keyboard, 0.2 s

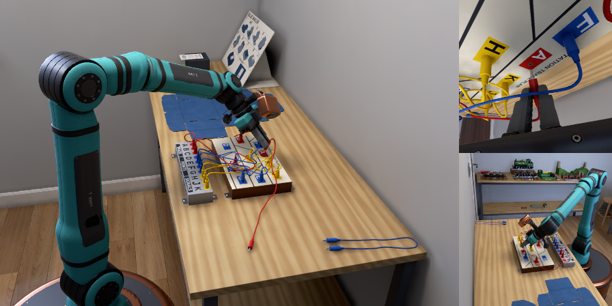R 126 714 1281, 59 76 -25, 38 0 92, 10. Camera 1604, 0 51 86, 100 -1 0

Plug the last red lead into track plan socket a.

> d2 f7 s1 x10
